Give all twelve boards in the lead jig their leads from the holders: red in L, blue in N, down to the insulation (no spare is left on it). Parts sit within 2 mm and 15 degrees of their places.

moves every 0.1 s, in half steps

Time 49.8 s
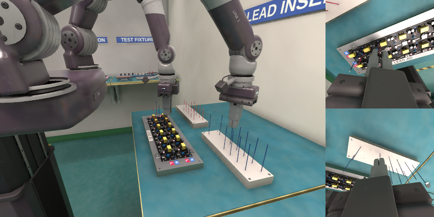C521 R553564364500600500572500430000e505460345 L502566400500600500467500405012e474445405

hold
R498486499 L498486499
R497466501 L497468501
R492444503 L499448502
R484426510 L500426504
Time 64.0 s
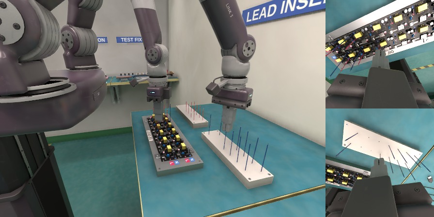C521 R546564358500600500572500431000e502455342 L493565384500600500467500405010e469444394

hold
hold
hold
R497488501 L497486501
R497468501 L497470501
R494444504 L499448502
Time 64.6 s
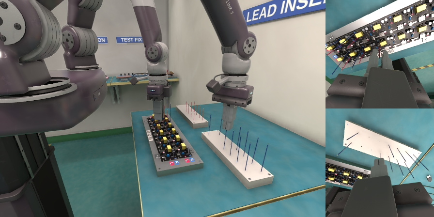C521 R546561358500600500572500431000e501453342 L493563384500600500467500405012e467442394

R488422505 L500426504
R475422514 L509424518
R452442527 L525436540
R434466540 L540464559
R421482549 L552492574
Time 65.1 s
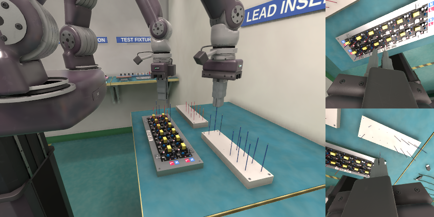C521 R536544363500600500572500431000e490440342 L498546392500600499467499406012e460432402

R414492555 L556514580
R409496555 L556524580
R407496554 L554528579503500499500
R406496553 L554528579
R408498552 L554528579
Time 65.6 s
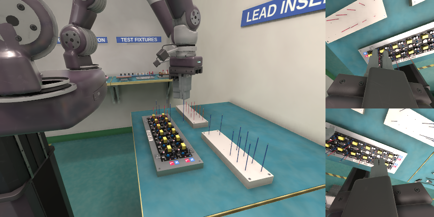C521 R513543378501600499572499430000e476433349 L514552413499600499467499406012e472440413

R415502548 L554526579
R428520540 L556528580
R451548526 L555528577
R472562515 L549526570
R487556507 L543522560
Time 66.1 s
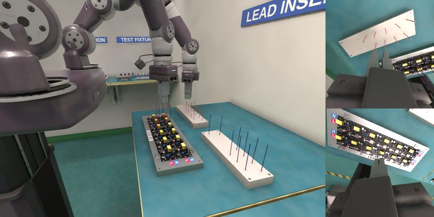C521 R497551387500600499572499430000e472436357 L529559434499600499467499406012e482453425

R494540499 L533516546
R496526498 L520510531
R496514498 L511506519
hold
hold
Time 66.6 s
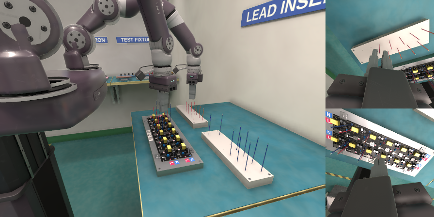C521 R496558387500600499572500430000e474441360 L535562442500600500467499406012e485459430

hold
R499500497
hold
L500498496
hold
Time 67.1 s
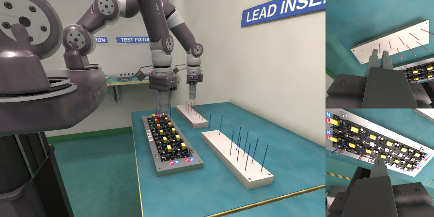C521 R497558387500600499572500430000e474441360 L535562442500600500467500406012e485459429

hold
hold
R499504497 L498512499
R500508496 L498526499
R499508497 L498528499
R497506501 L498522499
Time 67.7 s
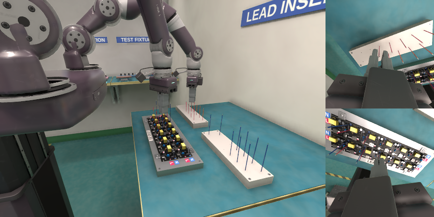C521 R497560387500600500572500431000e475442361 L535567442500600500467500406012e486462430

L496512498
hold
L498498499
hold
R498500499502500501512 L498498499500500500488
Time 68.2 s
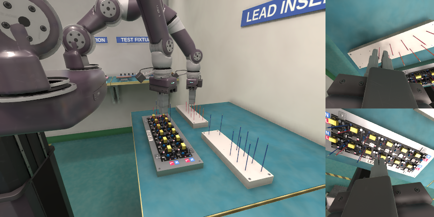C521 R497560387500600499572500430003e475442361 L535569442500600500467500406012e487463430

hold
hold
R496498498501500498500
R497496496 L497494496
R497482496 L497478496
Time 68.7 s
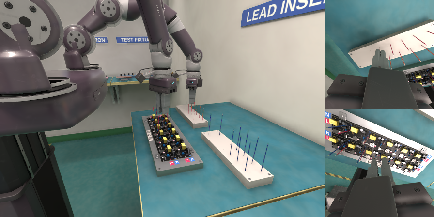C521 R496560387500600500572500430012e474442361 L535568442500600500467500406000e487463430

R499466497 L497458496
R499448497 L498432495
R503436495 L497414492
R515438488 L488414480
R530450482 L481426463
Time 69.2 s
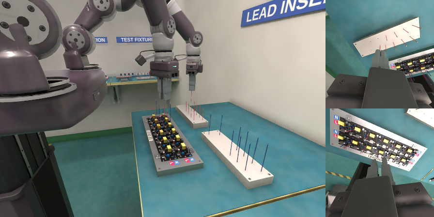C521 R499545386500600500572500430012e470434354 L533549439500600500467500406000e481451428

R549478471 L469456442
R566502464 L459484423
R572516460 L453500411
R572518460 L450504409
R573520459 L448504408
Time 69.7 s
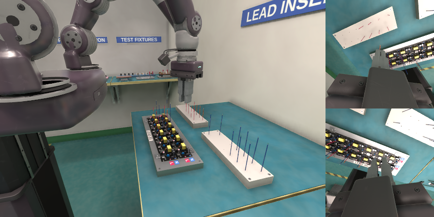C521 R518547376499600500572501430012e480436350 L522546417500600500467500405000e473441416

R571518458 L448502408
R572518460 L448502408
R575520460 L448504408
R575522460 L451510412
R573520459 L457518422
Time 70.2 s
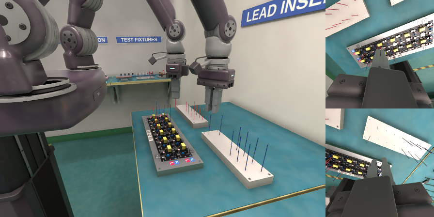C521 R538552366499600501572501430012e493444345 L509548394500600501467501406000e467437403

R570520460 L465542441
R566518464 L478562464
R555516472 L489560483
R542512479 L494546495
R529508483 L494532499
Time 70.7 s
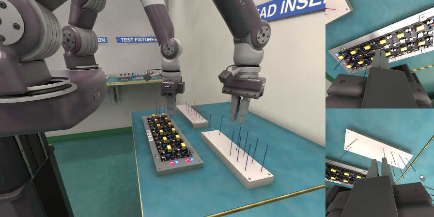C521 R554557358499600501572501430012e503454341 L505562387499600501467500405000e471444397

R519504489 L496518500
R507500495 L497508501
R500498500498500499500
R497498501
hold
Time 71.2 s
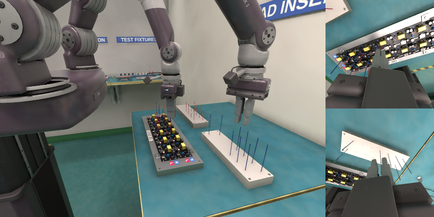C521 R556557357500600500572500430012e504456340 L505564387499600500467500405000e473446396

hold
hold
hold
L496498503
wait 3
L496498503
hold
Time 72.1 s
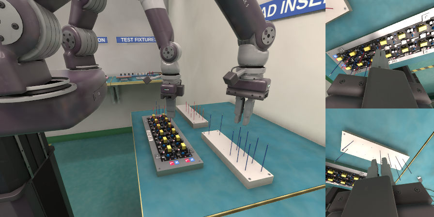C521 R556557357500600500572500430012e504456340 L505564387499600500467500405000e473446397

hold
hold
R498512499e502504501 L501506503e512502499
R499526497 L500510504
R499530497 L499508502
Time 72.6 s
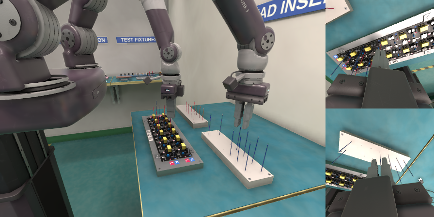C521 R555561356499600500572500430012e505457340 L505564388499600500467500405000e474446397

R498524499 L496508498
R497512501
R499502502
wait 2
L497502501
L497498501
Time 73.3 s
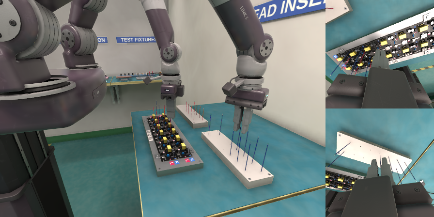C521 R555564356500600500572500430012e506460341 L505564388499600500467500405000e474446396

hold
hold
hold
hold
L498496499
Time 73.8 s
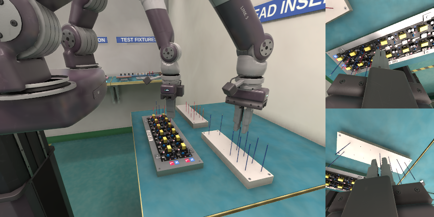C521 R555563356500600500572500430012e506459341 L505564388499600500467500405000e474446396

hold
hold
hold
L500506500
L500510500
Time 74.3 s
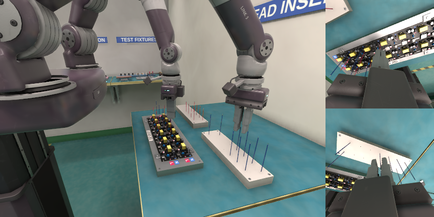C521 R555563356500600500572500430012e506459341 L505565387499600500467500405000e474446396

L500506500
L497502501
hold
hold
R497498501500500500488 L497500501501500498512
hold
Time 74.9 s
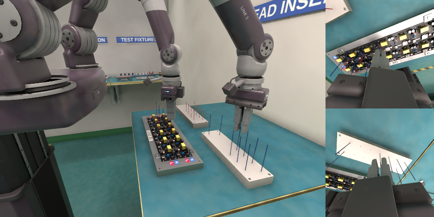C521 R555563356500600500572500430001e506459341 L505565388500600501467501405012e474447396

hold
L498500499
R498488499 L498492499
R498468499 L497476501
R495444502 L497458501
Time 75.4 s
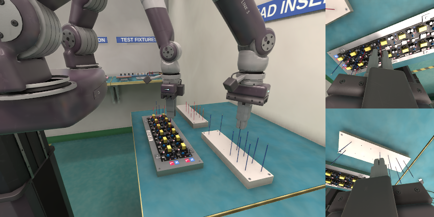C521 R556559356499600500572500430000e505457340 L505562387500600501467501405012e473445396

R488422505 L498444504
R474422516 L502438510
R452440532 L507442522
R433466547 L512462538
R422484556 L522490554
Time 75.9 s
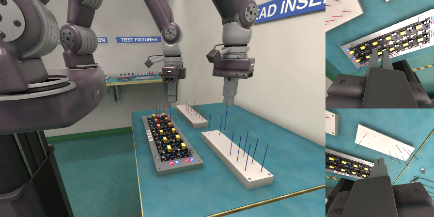C521 R544544364500600500572500430000e495444342 L507549393500600500467500406012e467436401

R417492561 L530510565
R413496561 L531520570
R411496560 L530522574
R414494559 L529522571
R412498558 L531522572
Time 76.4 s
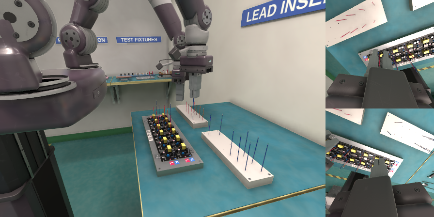C521 R521543380501600499572499430000e482437350 L516555413499600500467500406012e474442412

R414502557 L532522573
R431520548 L531522572
R451550533 L530522569
R471562517 L528520559
R487556507502500501500 L522516545
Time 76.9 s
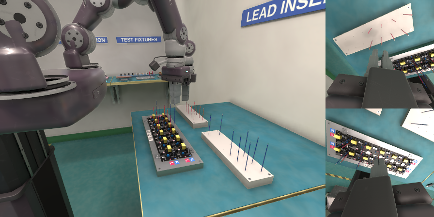C521 R508551389500600499572499430000e478440358 L524560430500600500467499406012e480450423

R496542500 L515510532
R495526497 L509506522
R496512498 L504502513
R498504499
L498500499
